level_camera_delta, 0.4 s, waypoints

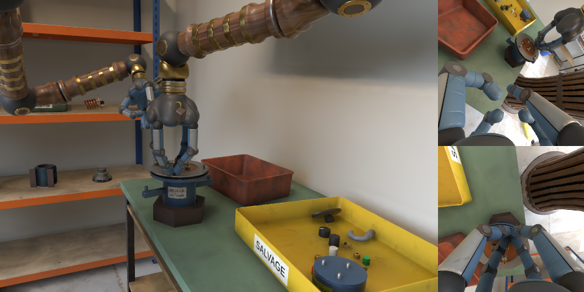R -105 241 820, 0 100 0, -87 0 50, 8, tips 0 -14 178, 13 -1 177, -1 14 177, -14 0 177. L -214 182 1138, 35 65 -68, 29 -76 -58, 14, tips 0 0 178, 34 0 132, 0 -34 132, -34 0 132. Base. Camera 401, 1 22 98, 100 -4 0

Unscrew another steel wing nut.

R500500501500410500492t500505497i494501497m502494497r509500495 L500500500500499500499t500499500i500500500m500500500r500500500 B499500500
